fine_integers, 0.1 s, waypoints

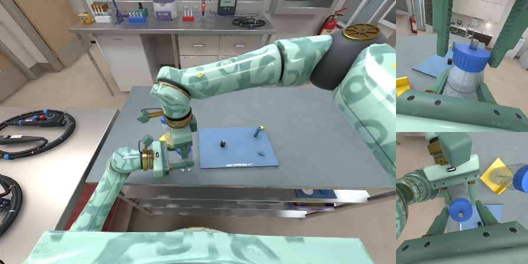R 364 56 145, 0 0 -100, 97 26 0, 63. L 365 40 79, 25 -94 -21, -97 -26 0, 57. Camera 120 2 532, 61 1 -79, 2 -100 0
36372,5611,14464,-19074,-24914,45,6291,36506,4033,7854,15732,-12148,12708,5735

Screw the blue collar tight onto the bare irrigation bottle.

36393,5638,14479,-5237,-30918,-12,6291,36488,4041,7725,14740,-12931,11819,4746
